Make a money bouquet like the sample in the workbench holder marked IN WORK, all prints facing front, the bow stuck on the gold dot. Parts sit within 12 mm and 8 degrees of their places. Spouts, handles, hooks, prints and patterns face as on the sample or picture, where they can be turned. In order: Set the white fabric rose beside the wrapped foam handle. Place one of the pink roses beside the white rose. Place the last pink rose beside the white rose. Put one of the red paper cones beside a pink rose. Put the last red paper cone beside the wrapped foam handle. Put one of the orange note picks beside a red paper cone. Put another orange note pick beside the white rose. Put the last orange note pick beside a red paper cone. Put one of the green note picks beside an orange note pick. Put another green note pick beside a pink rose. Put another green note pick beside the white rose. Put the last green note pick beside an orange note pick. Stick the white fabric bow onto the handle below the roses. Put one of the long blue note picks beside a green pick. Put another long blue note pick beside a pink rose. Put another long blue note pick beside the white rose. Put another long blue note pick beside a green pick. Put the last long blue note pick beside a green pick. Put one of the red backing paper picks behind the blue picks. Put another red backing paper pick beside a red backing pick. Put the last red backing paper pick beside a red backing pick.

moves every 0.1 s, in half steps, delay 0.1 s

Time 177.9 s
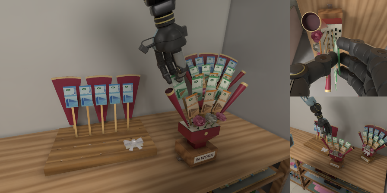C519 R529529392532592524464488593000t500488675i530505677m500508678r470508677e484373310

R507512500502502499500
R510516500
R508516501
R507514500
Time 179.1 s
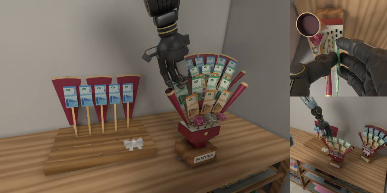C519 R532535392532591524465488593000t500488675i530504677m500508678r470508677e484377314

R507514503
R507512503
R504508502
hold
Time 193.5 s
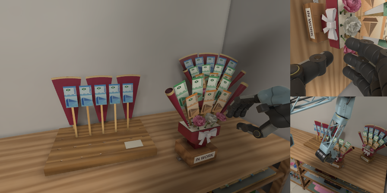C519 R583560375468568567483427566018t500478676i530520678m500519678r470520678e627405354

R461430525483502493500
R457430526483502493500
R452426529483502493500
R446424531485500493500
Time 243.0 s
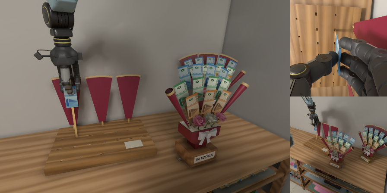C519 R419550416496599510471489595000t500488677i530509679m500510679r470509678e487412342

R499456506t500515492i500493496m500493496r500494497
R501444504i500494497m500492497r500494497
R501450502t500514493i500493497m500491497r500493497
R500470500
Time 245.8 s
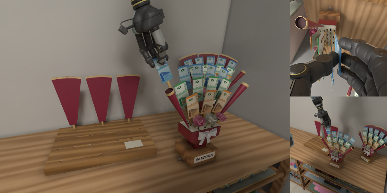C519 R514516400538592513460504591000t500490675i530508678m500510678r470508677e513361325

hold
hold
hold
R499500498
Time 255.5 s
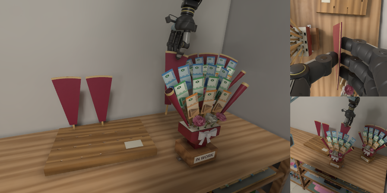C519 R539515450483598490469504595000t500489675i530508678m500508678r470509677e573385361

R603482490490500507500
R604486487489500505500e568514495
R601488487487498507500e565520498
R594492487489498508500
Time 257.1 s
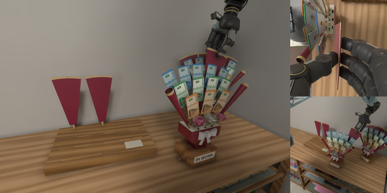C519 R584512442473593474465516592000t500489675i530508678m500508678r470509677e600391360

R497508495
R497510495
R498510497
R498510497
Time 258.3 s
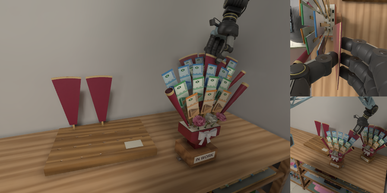C519 R583518440473593473465516592000t500489675i530508678m500508678r470509677e600392360

R498510497
R498508497
R497508495
R497510495
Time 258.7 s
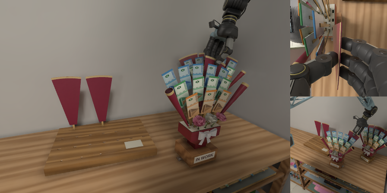C519 R582521439473593474465516592000t500489675i530508678m500508678r470509677e600393361

R497510495
R497510495
R497510495
R498508497
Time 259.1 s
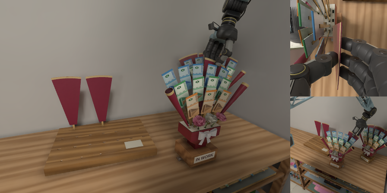C519 R581523438473593473465516592000t500489675i530508678m500508678r470509677e599393361

R498508497498500501500
hold
hold
hold
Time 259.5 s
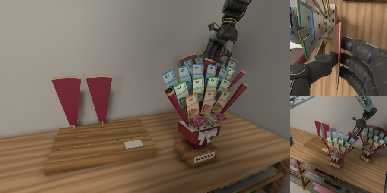C519 R581523438472592473465516592000t500489675i530508677m500508678r470509677e600394361

hold
R498506497
hold
R497510495
R495512493
R495512493
hold
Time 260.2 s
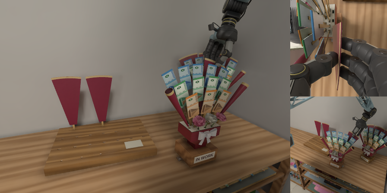C519 R581523438472592473465516592000t500489675i530508677m500508678r470509677e600394361

Ri500493497m500490496r500494498
hold
R497508495t500506497i500496498m500495498r500497499
R499504498t500499500i500500501m500499500r500499500
R497500500500500500500i500501500m500501500r500501500
hold
R499502498t500500499i500501500m500501500r500501500
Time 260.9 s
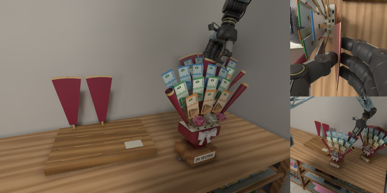C519 R581523438472592473465516592000t500487675i530510678m500510678r470510677e600393361

Rt500499500i500501500m500501500r500501500
R501496502t500497500i500503500m500503500r500503500
R503486505t500492501i500507500m500508500r500507500
R507466510t500492501i500508500m500508500r500508500
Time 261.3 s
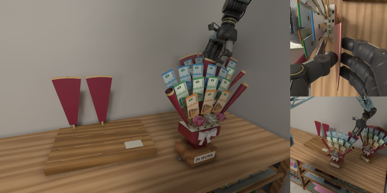C519 R581523438472592473465516592003t500486675i530512678m500512678r470512677e600393361

R510442515
R487434517503500498500m500503500
R444444511507500495500i500502500
R407464505508500494500
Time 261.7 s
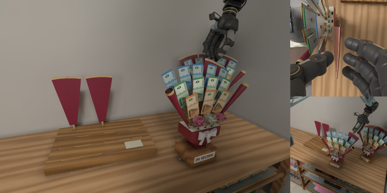C519 R580511441473593475466515593017t500479676i530519678m500519678r470519678e598389359

R394484502508502494500
R394498502508502494500
R394504502508500494500
R392508501508500494500
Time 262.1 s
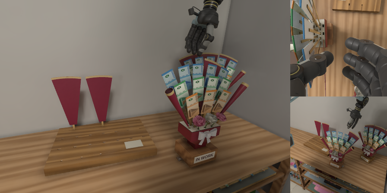C519 R557508442477596481467511594018t500479676i530520678m500519678r470519678e586381357

R391514499508502494500
R392514501509502496500e444498504
R392516501508500497500
R392516501508500494500
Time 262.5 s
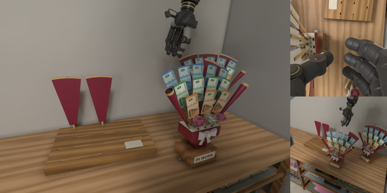C519 R536511442481597486468507595018t500479676i530520678m500519678r470519678e572380358

R394518502508500494500
R392520501509502496500
R396522499509502496500
R396520499508500494500
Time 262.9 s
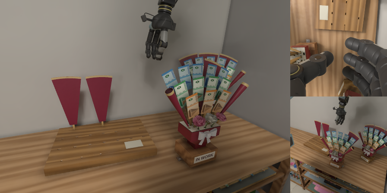C519 R510515443485599493469502595018t500479676i530520678m500519678r470519678e557381358

R394520500508500494500
R392522501509502496500
R397524500509502496500
R395522501509500496500
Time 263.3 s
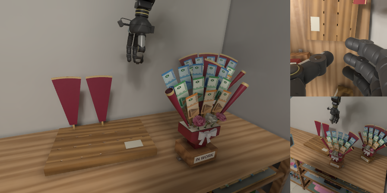C519 R487520443489599498470498595018t500479676i530520678m500519678r470519678e540386358

R394522500509500496500
R394524500508500494500
R395524501508500494500
R400526501509502496500
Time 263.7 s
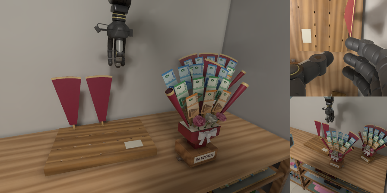C519 R464525443493600504470494595018t500479676i530520678m500519678r470519678e523394357

R410526501509502496500
R430524501508500497500
R452520502506500498500
R477514502
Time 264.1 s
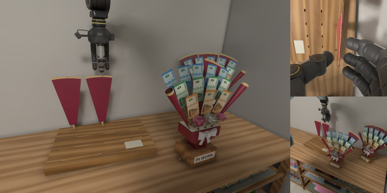C519 R446531443496600509470490595018t500479676i530520678m500519678r470519678e508405354

R490506500
hold
hold
hold
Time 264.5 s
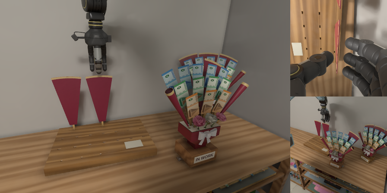C519 R444532443496599510470489595018t500479676i530520678m500519678r470519678e505408354

R501516502
R502532503
R501540504
R501540504t500502500i500499500m500498500
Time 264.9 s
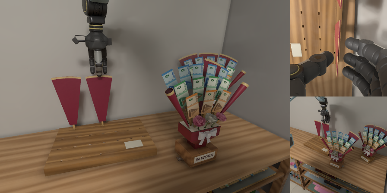C519 R444537444496599510470489595018t500479676i530520678m500519678r470519678e505410354

R500536503t500505500i500496500m500495500r500496500
R500530503t500505500
R500518500t500505500i500496500m500495500
R500504500t500505500i500496500m500495500r500496500
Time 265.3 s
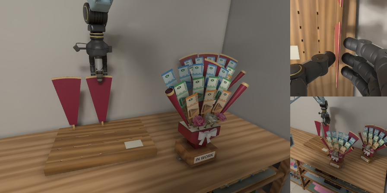C519 R444544444496599510470489595009t500483676i530516678m500515678r470516678e504416356

Rt500505500i500496500m500495500
Rt500505500i500496500m500495500r500496500
Rt500505500i500495500m500495500r500496500
R500496500t500501500m500499500r500496500
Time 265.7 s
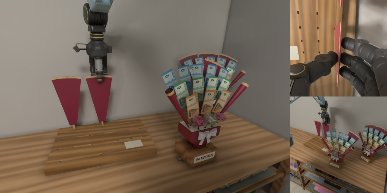C519 R444544444496599510470489595000t500488676i530512678m500510678r470512678e504416356

R500476503i500495500r500496500
R499456506t500503499i500499500m500497499r500501500
R498446504t500509497i500498499m500495498r500499499
R500450500t500514494i500496498m500492497r500496498
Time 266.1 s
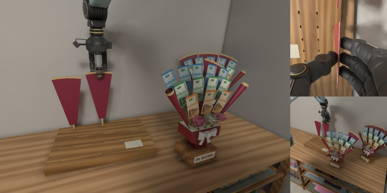C519 R443538445496599510470489595000t500488677i530509678m500509679r470511678e504414355

R500470500t500517492i500493497m500490496r500492497
R500490500
Rr500492497
R500500500i500492497
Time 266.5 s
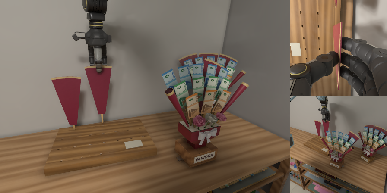C519 R443532445496599510470489595000t500490676i530509678m500509678r470510678e505410354

R502496499
R515486497
R532476497497498500500
R560464494494498499500e543454506
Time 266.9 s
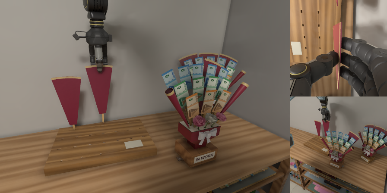C519 R445531445496599510470489595000t500490676i530509678m500509678r470510678e506408354

R586462490493498497500e555440505
R599462488493498497500e560436501
R601464487492498496500
R601468487492498496500
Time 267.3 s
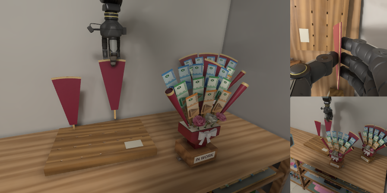C519 R464523442497600506468494595000t500490676i530509678m500509678r470510678e516395354

R601470487490498497500
R604470487490498497500
R604470487492498496500
R601472487492498496500
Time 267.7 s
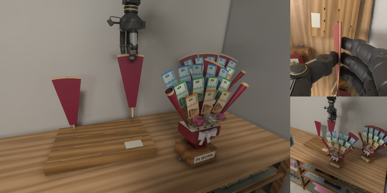C519 R486516440500600500467500594000t500490676i530509678m500509678r470510678e529384354

R601472487490498497500
R604474487490498497500
R604474487492498496500
R603476485492498496500
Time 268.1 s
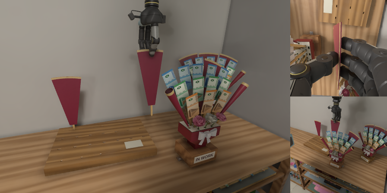C519 R509510436502600495465506594000t500490676i530509678m500509678r470510678e542376352

R602476484492498496500
R604478487492498496500
R603482485492498496500
R594488484493498497500
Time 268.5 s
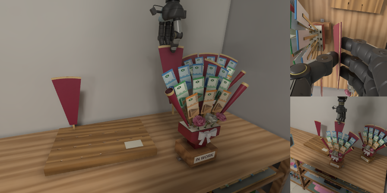C519 R532505433504599490464511593000t500490676i530509678m500509678r470510678e553370350

R580494485493498497500
R558504488493498497500
R536512492
R517510496
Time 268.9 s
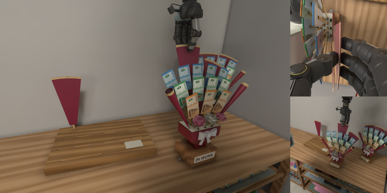C519 R547505430506599486463516591000t500490676i530509678m500509678r470510678e561368349

hold
hold
hold
R500502500
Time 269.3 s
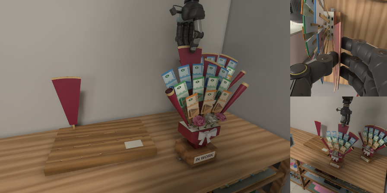C519 R549506430506599485463516591000t500490676i530509678m500509678r470510678e561368349

R502504496
R503506490
R503506490
R503506493
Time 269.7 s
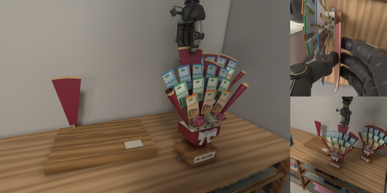C519 R549507429506599485463516591000t500490676i530509678m500509678r470510678e561368349

R502508496e507502503
R500510497e508504504
R500510497
R500510497
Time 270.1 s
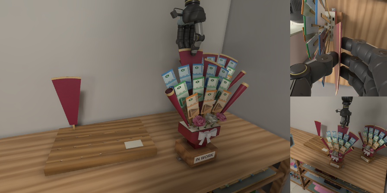C519 R549509428506599485463516591000t500490676i530509678m500509678r470510678e563368349

R500510497
R500510497
R500510497
R499510498
